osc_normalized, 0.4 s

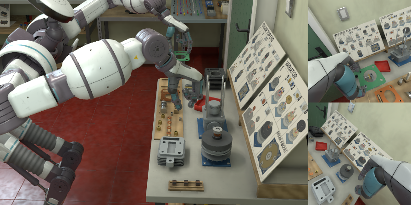R 720 -445 286, 0 0 -100, 94 34 0, 8, tips 21 38 153, 23 79 154, 9 54 93. L 702 220 207, 0 -24 -97, -100 -1 0, 34, tips 22 -26 153, 22 -106 155, 9 -55 79. Base. Camera 686 -1513 896, -5 87 -49, 100 5 -1

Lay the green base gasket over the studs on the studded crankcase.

[0.000, 0.000, 0.000, 0.000, 0.000, 0.000, 0.87, 0.000, 0.000, 0.000, 0.000, 0.000, 0.000, 0.000, 0.000, 0.000, 0.200, -0.457, 0.303, 0.000, 0.000, 0.000, 0.68, 0.000, 0.000, 0.000, 0.000, 0.000, 0.000, 0.000, 0.000, 0.000, 0.000, 0.000, 0.000]
